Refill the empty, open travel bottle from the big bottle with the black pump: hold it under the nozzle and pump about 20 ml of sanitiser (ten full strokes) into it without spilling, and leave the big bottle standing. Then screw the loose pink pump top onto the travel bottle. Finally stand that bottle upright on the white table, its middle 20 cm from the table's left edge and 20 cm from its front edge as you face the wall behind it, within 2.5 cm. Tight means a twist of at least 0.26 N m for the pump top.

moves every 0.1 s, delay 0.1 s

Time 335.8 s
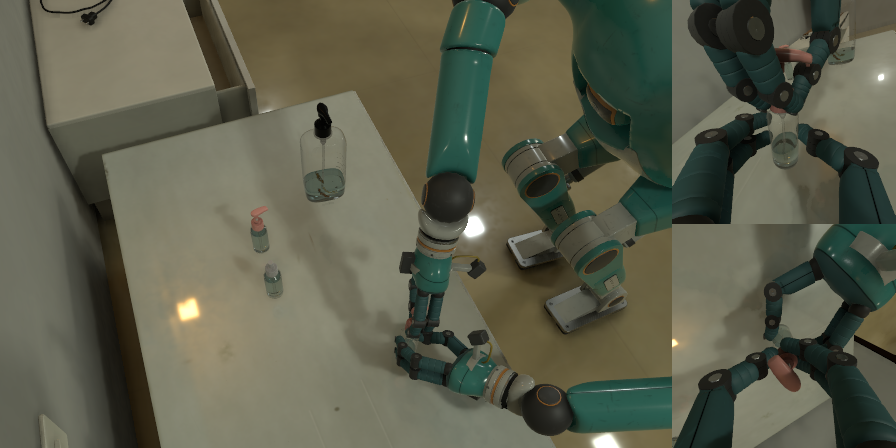C554 R533727365488592463507464407007t500486644i512504644m488517647e555633448 L531736360422526557563538568023t500520644i512479647m488481647e650707334

hold
hold
hold
hold
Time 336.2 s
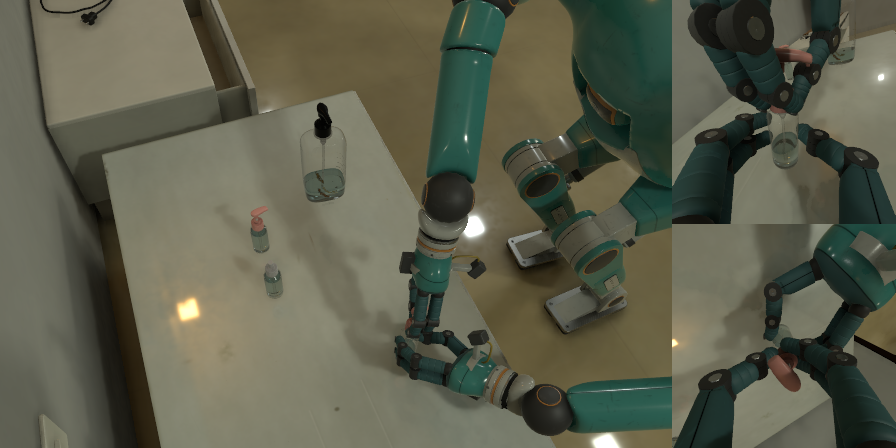C554 R533727365488592463507464407007t500486644i512504644m488517647e554633448 L531736360422526557563538568023t500520644i512479647m488481647e650707334

Lt500477492i500531483m500530484
hold
hold
L502501501
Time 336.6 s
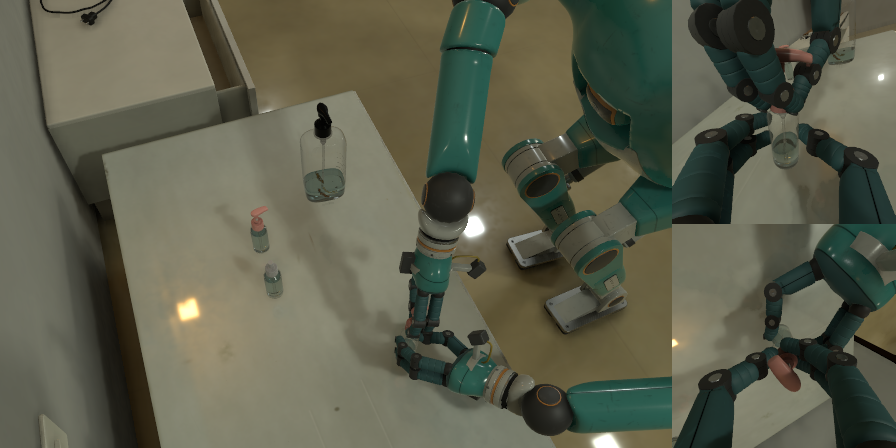C554 R534727365488592464507464407007t500486644i512504644m488517647e554633448 L531737360422526557563538568023t500521644i512480647m488482647e650707334

hold
Ri500500501m500464478
hold
hold
